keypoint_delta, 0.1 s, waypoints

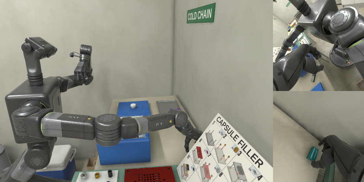R 255 581 662, 0 100 0, 100 0 9, 45, tips 15 6 124, 15 88 126, 6 43 75, -10 41 66, -22 39 60. L -385 327 1049, 0 100 0, 20 0 98, 27, tips 15 -25 125, 23 -68 126, 6 -68 126, -10 -40 66, -22 -39 60. Base. Camera 628, -2 36 93, 100 6 0

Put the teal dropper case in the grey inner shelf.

R501506500t500500500i500500500m500500500r500500500l500500500 L500500500501500504499500495t500500500i501501500m500499500r500500499l500500500 B500500500
